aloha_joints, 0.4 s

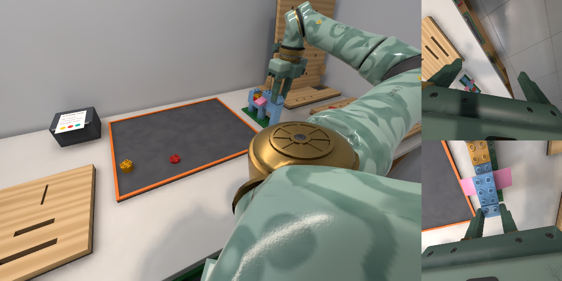R joints 102 137 -71 94 -126 126 -37, 148 -682 125, 2 -1 -100, -74 -68 -1, 31. L joints 151 29 -100 98 163 -116 106, 510 110 236, 1 0 -100, 0 100 0, 110. Torso joints 112. Base. Head -73 39. Camera 206 -81 390, 23 -74 -64, -96 -29 0
[2.630, 0.500, -1.749, 1.708, 2.849, -2.022, 1.855, 1.00, 1.780, 2.382, -1.238, 1.645, -2.199, 2.192, -0.647, 0.28, 0.112, 0.000, 0.000, 0.000, -1.273, 0.688]

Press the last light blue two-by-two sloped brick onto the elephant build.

[2.631, 0.497, -1.749, 1.707, 2.850, -2.022, 1.856, 1.00, 1.797, 2.387, -1.257, 1.655, -2.200, 2.179, -0.638, 0.00, 0.112, 0.000, 0.000, 0.000, -1.273, 0.688]
